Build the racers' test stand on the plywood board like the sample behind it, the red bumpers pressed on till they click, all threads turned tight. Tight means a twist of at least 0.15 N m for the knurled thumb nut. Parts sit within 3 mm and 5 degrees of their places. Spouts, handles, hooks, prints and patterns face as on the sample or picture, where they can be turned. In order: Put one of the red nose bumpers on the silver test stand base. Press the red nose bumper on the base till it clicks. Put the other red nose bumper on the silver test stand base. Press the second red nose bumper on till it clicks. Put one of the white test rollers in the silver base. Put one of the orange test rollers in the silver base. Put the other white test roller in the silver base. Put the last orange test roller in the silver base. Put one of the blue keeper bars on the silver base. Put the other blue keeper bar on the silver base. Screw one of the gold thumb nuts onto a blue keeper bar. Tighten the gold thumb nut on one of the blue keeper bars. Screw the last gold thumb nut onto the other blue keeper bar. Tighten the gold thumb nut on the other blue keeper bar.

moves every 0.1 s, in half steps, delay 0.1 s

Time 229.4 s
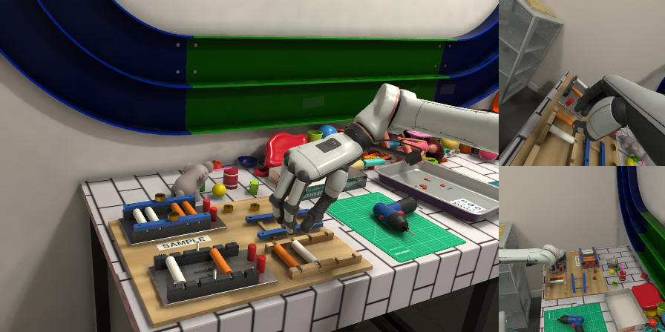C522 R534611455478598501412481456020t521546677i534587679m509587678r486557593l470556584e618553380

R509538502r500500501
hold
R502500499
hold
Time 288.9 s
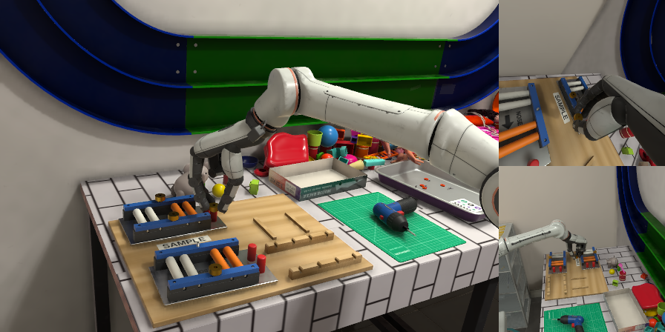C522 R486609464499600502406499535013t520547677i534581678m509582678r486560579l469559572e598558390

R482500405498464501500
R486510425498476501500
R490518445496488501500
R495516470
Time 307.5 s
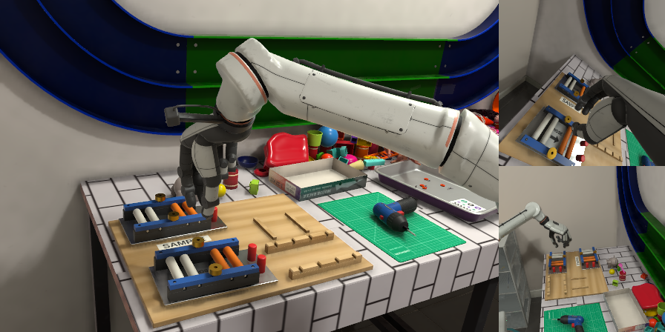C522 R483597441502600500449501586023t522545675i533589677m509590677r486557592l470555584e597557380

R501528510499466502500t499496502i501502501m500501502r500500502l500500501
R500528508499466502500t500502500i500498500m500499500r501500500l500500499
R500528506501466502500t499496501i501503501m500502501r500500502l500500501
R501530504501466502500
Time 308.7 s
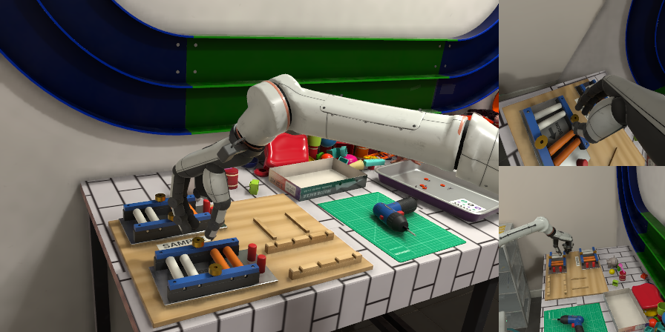C522 R482609444501600500416501554028t521542676i534591678m509591678r486557594l469555584e603556381

R502508499
R502520499
R500526500
R500524500501500502500
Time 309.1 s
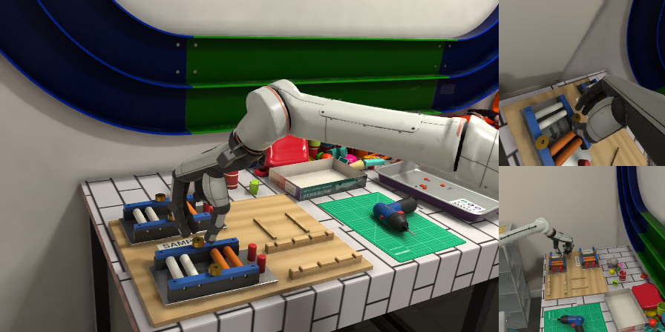C522 R482613444501600500416501554028t521542676i534591678m509591678r486557594l469555584e603556381

R500514500
hold
hold
R504498499t500502500i500497500m500497500
Rt500505500i500494500m500495500
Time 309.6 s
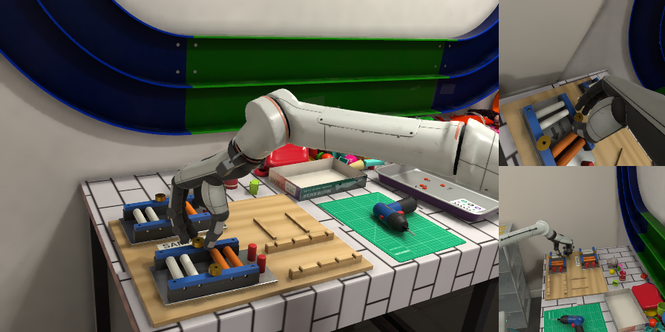C522 R482615444500600500416500554027t521542676i534591678m509591678r486557594l469555584e603555380

Rm500495500
Rt500504500i500494500m500495500
Rt500503500i500494500m500495500
Rt500503500i500494500m500499500
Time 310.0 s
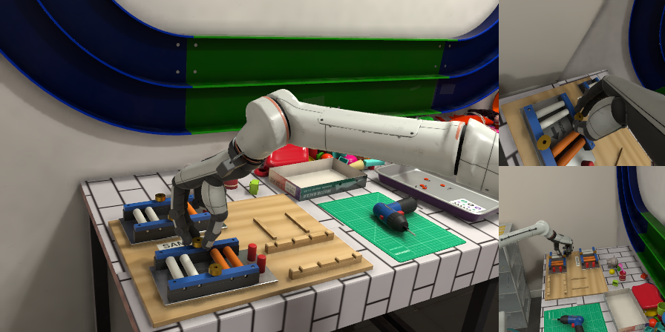C522 R482615444500600500416500554016t521547677i534584679m509585679r486557594l469555584e603555380

Rt500504499i499496499m500497499r500500499
Rt502517494i498492496m500491495r500501496l501500498
Rt503528489i497486494m499485493r500500496l501501496
Rt502522492i498489495m499488494r500500496
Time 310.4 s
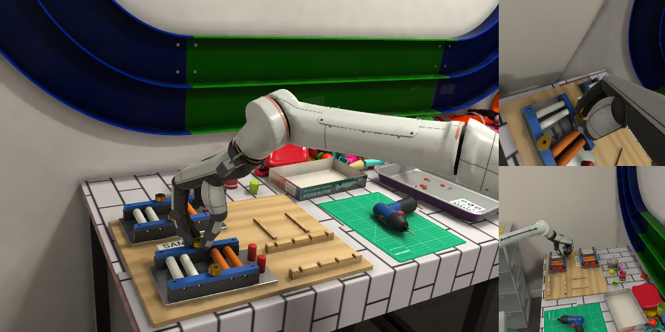C522 R482615444501600500416500554012t521550676i534582678m509584678r486558591l470556582e603555380

Rt502522493i498488496m499488495r500500496l501501496
R502500501r500500496l501501497
R502504501500502500500r500501496l501501497
R502504499500520500500i497489496r500501496l500501497
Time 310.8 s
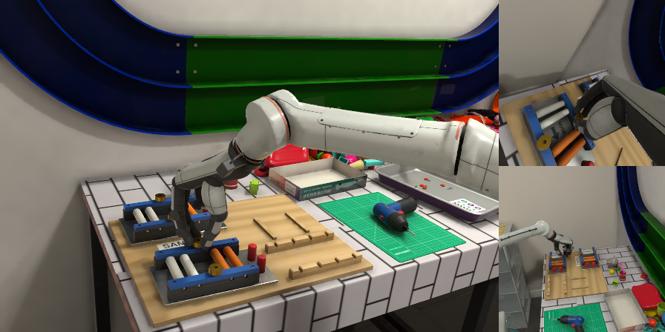C522 R482615444500600500416500555011t521550676i534582678m508584677r486558586l470557578e603555380

R500504500500540500500t503525491i497487496m500487495r499501496l500501497
R500504500500550500500t504529489i497486495m500486494r499501496l500501497
R502504499502550499500t506532487i497485494m499483492r499501496l500501497
R502504499502550499500t508532488
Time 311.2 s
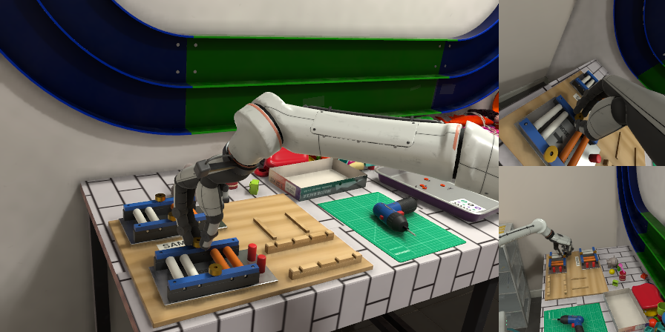C522 R482615443500600500438500578011t516550675i535580677m509585678r486559582l469559574e601556379

R502504501501552498500t511531488r500502498l500501498
R502504501499552498500t513531488i496488495m499480491
R503504503499548498500
R505502503499532498500t515532488r499501499
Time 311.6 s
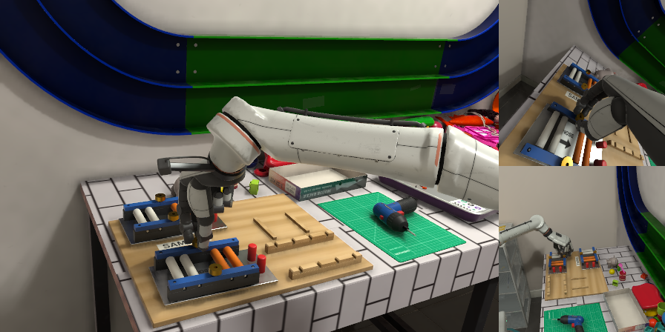C522 R481615443500600500469500595011t514550675i534578677m510587679r486560580l469560572e594558379

hold
R507504502t517532488m498478490
hold
Rt518532487r500501500
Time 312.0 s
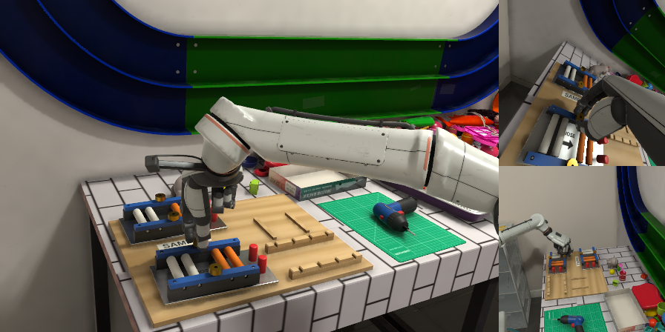C522 R481615444500600500474500597011t514550675i534578677m510587679r485561579l469560572e593558380

R504502501t510518495i498494498m498488495
R502500499t500502500i500499500m500499500r500500499
R502496499t499499500i500501500m500501500r500499500
R502494499t500499500i500502500m500501500
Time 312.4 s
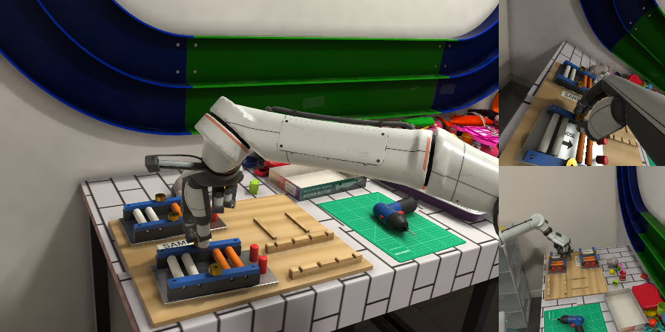C522 R481615444501600500475500597014t512549676i534579677m510588679r486560579l469560572e592559380

R502486499t502498500i500502500m500501500
R504478499t502498500i500503500m500502500
R504476499t503494500i500509500m500505499r500499502l500499502
Rt505495501m499503499r500498509l501497508
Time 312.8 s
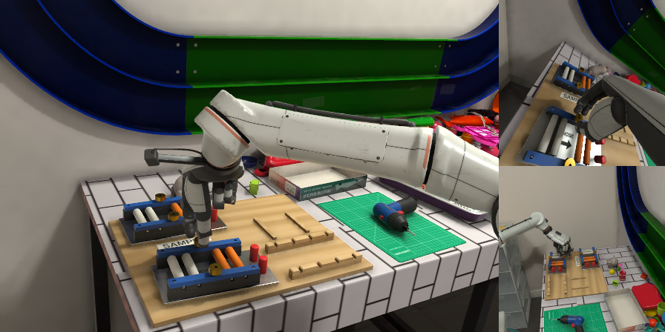C522 R482612443500600500475500597020t514546676i534584677m510591679r486560580l469559572e592559380

Rt506496501i500507501m499501499l501498505
Rr500499505l502496505
Rt503499500r500500503l501498504
R502488501t501495500i500505500m500503500r500500503l501498504
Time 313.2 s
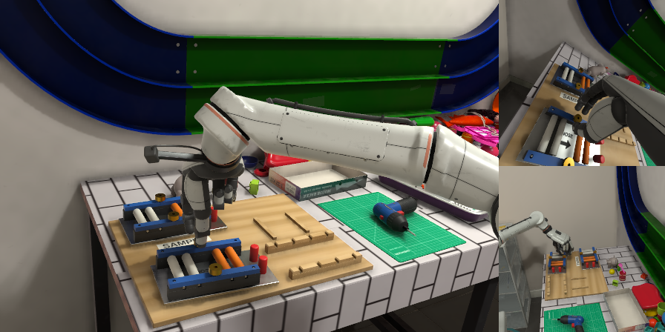C522 R482612443501600500475500597028t520542677i534591678m509592678r486558588l470555580e592559380

R502470501t501490500i499510500m500509500r500500503
R504448499t500488500i500513500m500512500r500500503l500500502
R504428493r500500503l500501502
R508414485t500495500i500505500
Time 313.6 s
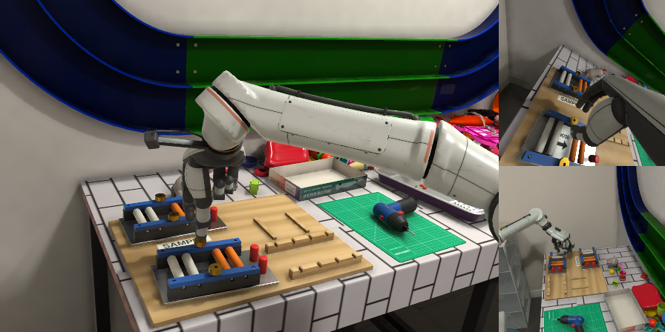C522 R482602443500600500475500597052t521530677i534603678m509604678r486558592l470555583e591559380

R514414477l501501501
R517426474
R515442475
R511462482
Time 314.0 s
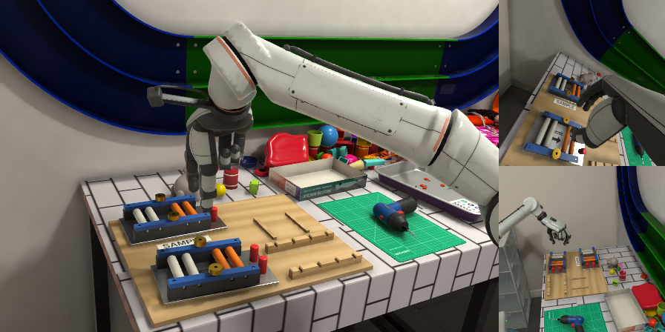C522 R484586438500600500475500597055t521528677i534605678m509605678r486558593l470556584e590559379

R506484492
R504496499
hold
hold
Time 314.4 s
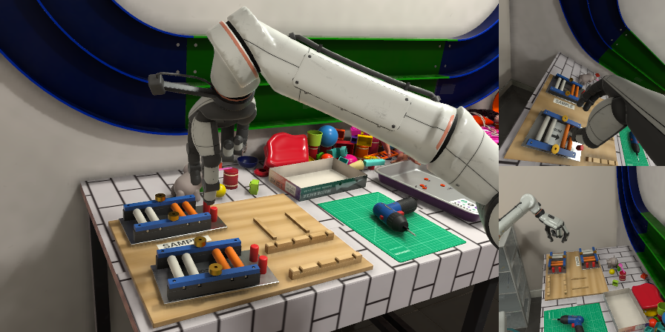C522 R485584437501600500475500597055t521528677i534605678m509605678r486558593l470556584e590560379

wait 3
R502500501
hold
R502498499
hold
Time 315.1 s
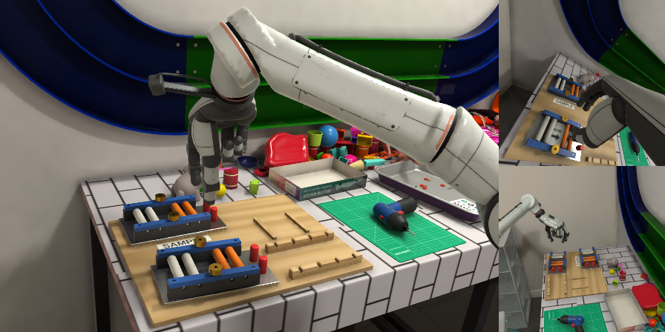C522 R485584437501600500475500597055t521528677i534605678m509605678r486558593l470556584e589560379

hold
hold
hold
hold
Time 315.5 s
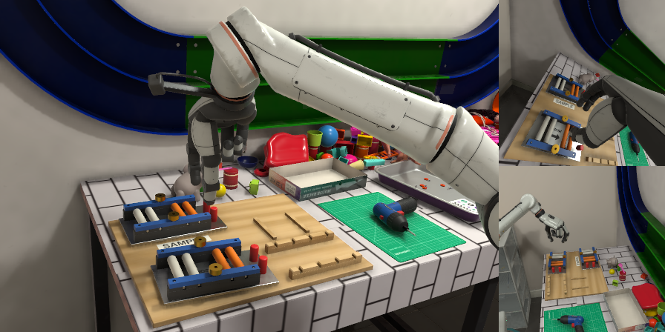C522 R485584437501600500475500597055t521528677i534605678m509605678r486558593l470556584e589560379

hold
hold
hold
hold
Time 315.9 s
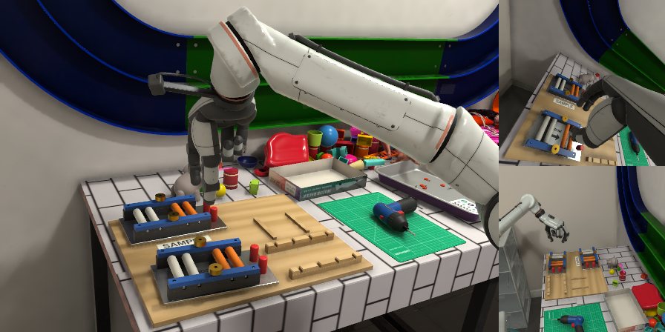C522 R485584437501600500475500597055t521528677i534605678m509605678r486558593l470556584e589560379

done
